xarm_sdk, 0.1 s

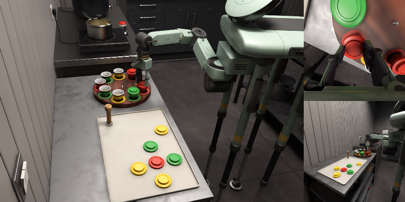R 592 -169 896, 0 0 -100, 71 -71 0, 45. Base. Camera 626 1120 1657, -6 -82 -57, -100 4 5
arm.set_servo_cartesian([591.7, -169.2, 895.7, 179.9, 0.0, 45.0])
arm.set_gripper_position(319)
base.move(0.0, 0.0, 0.0)

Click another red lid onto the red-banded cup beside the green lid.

arm.set_servo_cartesian([591.7, -169.2, 895.7, 180.0, 0.0, 45.0])
arm.set_gripper_position(278)
base.move(0.1, 0.0, 0.0)
